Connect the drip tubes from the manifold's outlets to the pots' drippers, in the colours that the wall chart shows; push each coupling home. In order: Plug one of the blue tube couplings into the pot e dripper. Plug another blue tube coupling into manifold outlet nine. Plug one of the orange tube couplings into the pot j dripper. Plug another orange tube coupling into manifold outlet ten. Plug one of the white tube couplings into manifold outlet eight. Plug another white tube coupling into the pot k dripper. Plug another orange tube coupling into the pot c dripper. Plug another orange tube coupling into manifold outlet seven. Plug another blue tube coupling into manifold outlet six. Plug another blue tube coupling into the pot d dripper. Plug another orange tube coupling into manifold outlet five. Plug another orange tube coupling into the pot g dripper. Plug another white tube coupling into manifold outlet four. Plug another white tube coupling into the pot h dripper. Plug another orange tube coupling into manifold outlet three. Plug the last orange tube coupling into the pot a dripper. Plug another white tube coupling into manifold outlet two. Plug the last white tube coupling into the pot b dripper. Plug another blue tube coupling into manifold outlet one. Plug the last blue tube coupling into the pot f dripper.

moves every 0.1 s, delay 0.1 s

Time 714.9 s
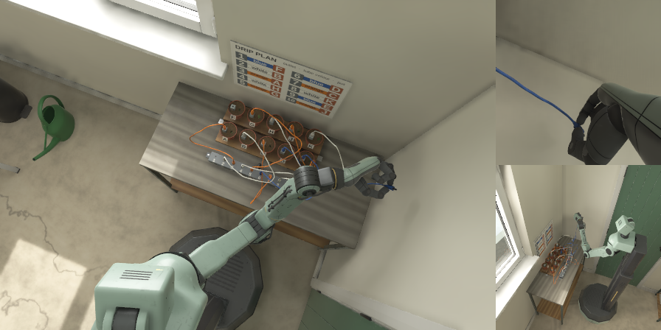C576 R606760299583520449555484582001t523541629i524569630m508554576r487552567e506822275

R500499500i502491495
R499495501500501499500
R497490501
R495484501500501498500
R495480501500502497500
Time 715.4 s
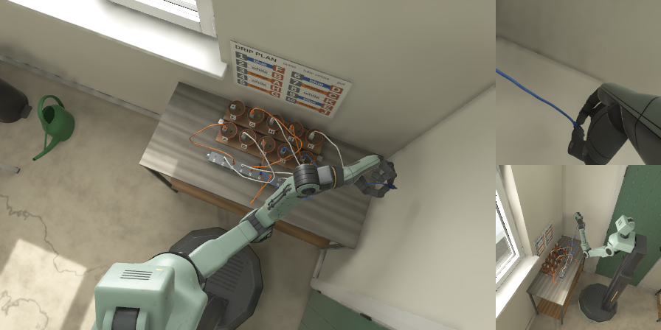C576 R605757300583519448555483582000t523542629i525569630m508554576r487552567e506821277

R494477502500502497500
R494474502501502497500
R493473502501501497500
R493473501501501497500
R493474501501502497500
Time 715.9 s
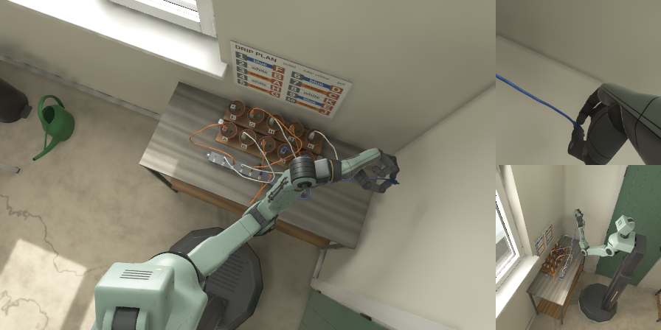C576 R601743301582515446557479580000t523542629i525569630m508554576r487552567e509815283

R494474502501502497500
R494474502501502497500
R494476502501502497500
R494480501501502497500
R496484501501501498500
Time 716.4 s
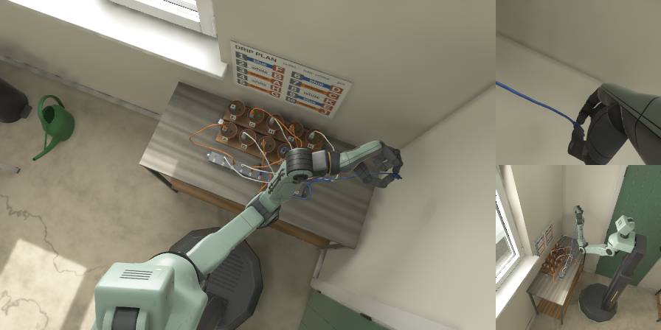C576 R598730302581512443558474577000t523542629i525569630m508554576r487552567e512807289

R498490500
hold
hold
hold
hold
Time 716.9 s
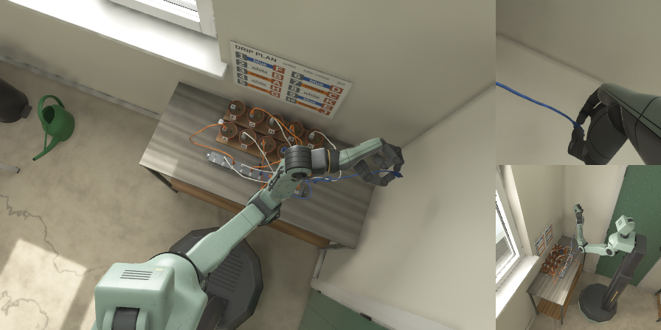C576 R597726302581511442558473577000t523542629i525569630m508554576r487552567e513805292

hold
hold
hold
hold
hold
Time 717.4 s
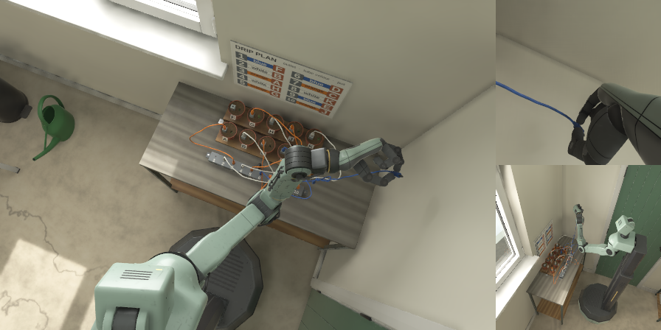C576 R597726302581511442558473577000t523542629i525569630m508554576r487552567e513805292

hold
hold
R499495500501500500500
R497490500501501499500
R496485501501501498500
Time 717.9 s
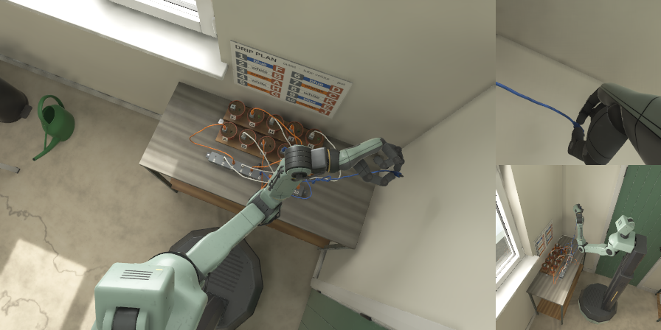C576 R597725302581511442558472576000t523542629i525569630m508554576r487552567e513804292

R496482501502501498500
R495479501502502498500
R495477501502502497500
R496476501503502496500
R496476501504503496500
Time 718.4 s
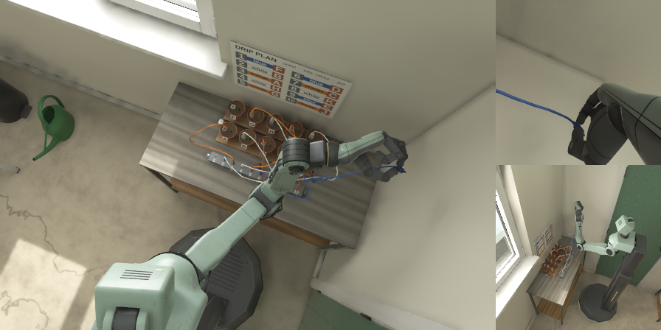C576 R594714302580509440559467573000t523542629i525569630m508554576r487552567e515798297

R495476500504503496500
R495478500503503496500
R495482499503502496500
R495487498503502496500
R497493498
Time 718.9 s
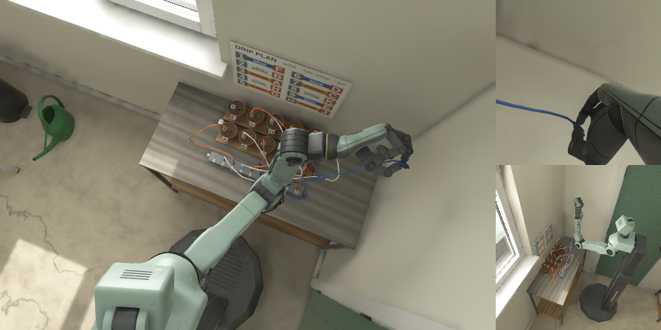C576 R592703302577508437560458568000t523542629i525569630m508554576r487552567e515790302

hold
hold
R500500500
hold
hold
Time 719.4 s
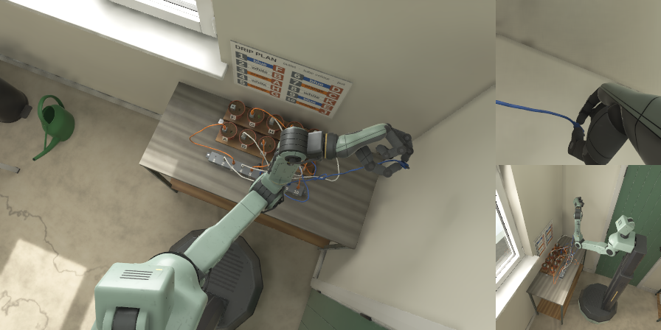C576 R591702302577507436560457567000t523542629i525569630m508554576r487552567e515790302

hold
hold
hold
hold
hold
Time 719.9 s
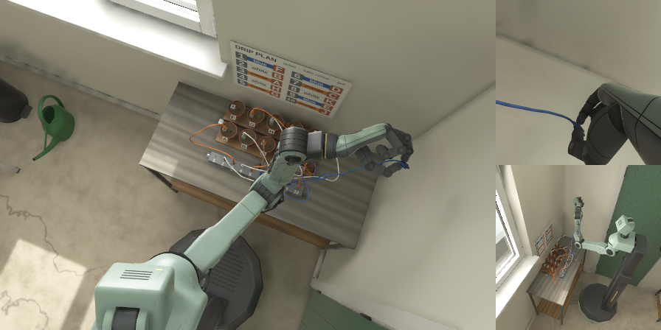C576 R591702302577507436560457567000t523542629i525569630m508554576r487552567e515790302

hold
hold
hold
hold
hold
